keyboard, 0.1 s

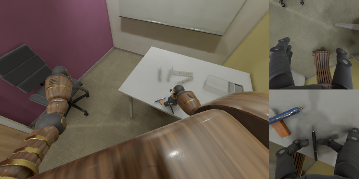R 321 853 458, 0 100 0, 99 0 15, 23, tips 0 -22 128, 23 99 132, 0 18 129, -23 99 133. L -441 677 459, 0 100 0, 94 0 33, 126, tips 0 76 145, 23 -74 147, 0 -74 147, -23 -74 147. Camera 856, 0 80 60, 100 0 0

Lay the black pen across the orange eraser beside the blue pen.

R> f2 w1 ring 0 -2 1
